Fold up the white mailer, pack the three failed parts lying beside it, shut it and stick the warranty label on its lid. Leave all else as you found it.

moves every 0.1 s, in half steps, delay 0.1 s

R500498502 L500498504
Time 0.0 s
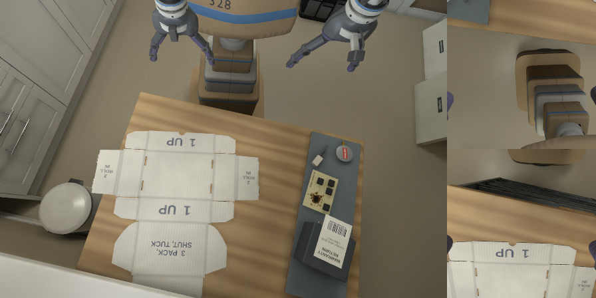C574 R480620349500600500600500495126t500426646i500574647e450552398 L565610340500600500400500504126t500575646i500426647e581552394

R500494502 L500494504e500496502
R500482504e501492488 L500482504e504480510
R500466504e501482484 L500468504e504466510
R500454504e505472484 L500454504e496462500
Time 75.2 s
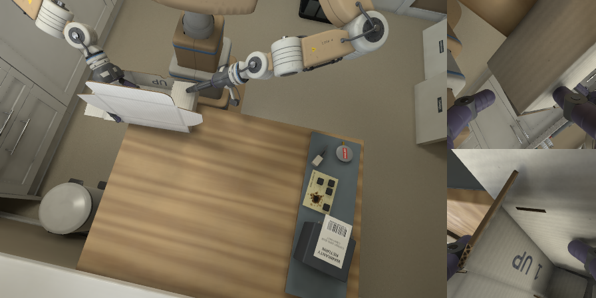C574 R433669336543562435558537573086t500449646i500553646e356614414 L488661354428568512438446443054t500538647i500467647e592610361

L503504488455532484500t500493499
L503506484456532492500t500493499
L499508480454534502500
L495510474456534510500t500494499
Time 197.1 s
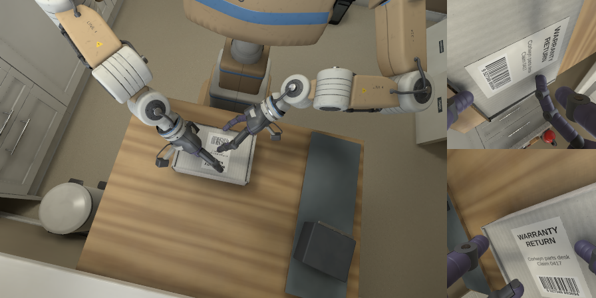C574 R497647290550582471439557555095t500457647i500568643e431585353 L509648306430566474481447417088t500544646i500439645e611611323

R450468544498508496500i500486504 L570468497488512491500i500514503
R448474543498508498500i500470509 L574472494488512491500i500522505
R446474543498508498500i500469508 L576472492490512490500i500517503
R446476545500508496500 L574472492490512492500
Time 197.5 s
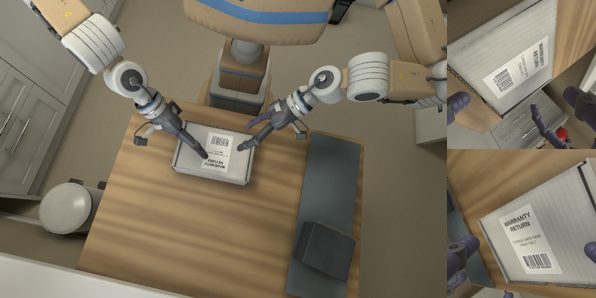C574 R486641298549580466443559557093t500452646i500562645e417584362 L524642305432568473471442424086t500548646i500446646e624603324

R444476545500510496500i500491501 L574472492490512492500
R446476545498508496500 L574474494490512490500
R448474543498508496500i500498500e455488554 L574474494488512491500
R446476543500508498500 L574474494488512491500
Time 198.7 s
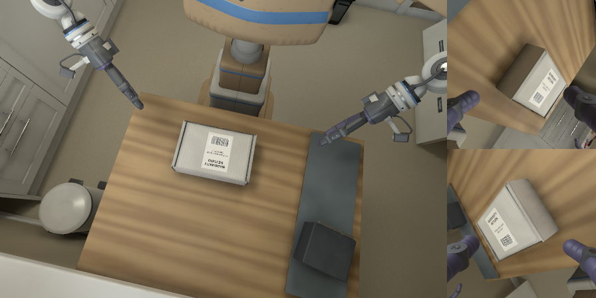C574 R451626325547574452460566564079t500452646i500548646e391581403 L572626300438574473442434452080t500548646i500452646e658587347

R490494510500502500500 L516492499498502498500
hold
hold
R500498502
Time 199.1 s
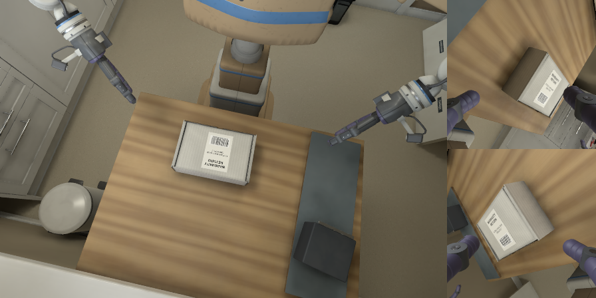C574 R448625327547574452462566565079t500452646i500548646e390581408 L576624299439574473440434454080t500548646i500452646e661586350

L500498504
L500498504
L500498504
hold
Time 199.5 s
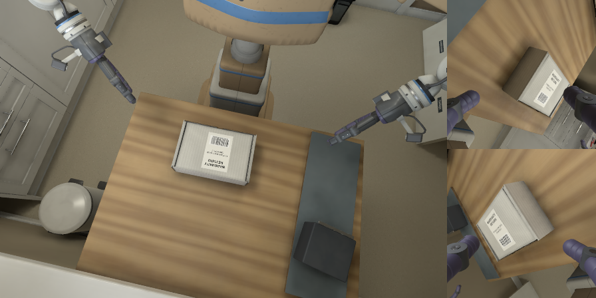C574 R448625327547574452462566565079t500452646i500548646e390581408 L576625300439574473440434454080t500548646i500452646e661586350

hold
hold
hold
hold
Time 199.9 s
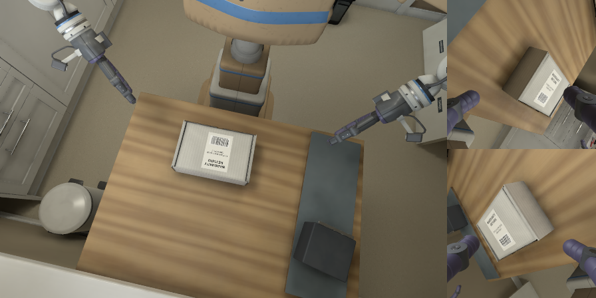C574 R448625327547574452462566565079t500452646i500548646e390581408 L576625300439574473440434454080t500548646i500452646e661586350

hold
hold
hold
hold
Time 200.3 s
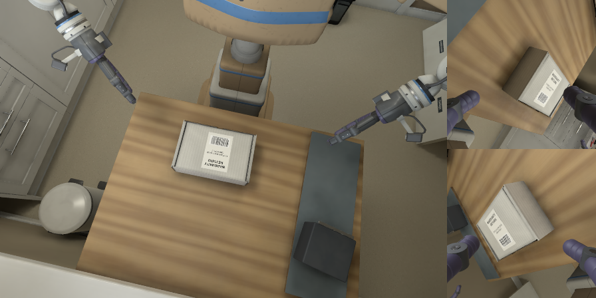C574 R448625327547574452462566565079t500452646i500548646e390581408 L576625300439574473440434454080t500548646i500452646e661586350

done
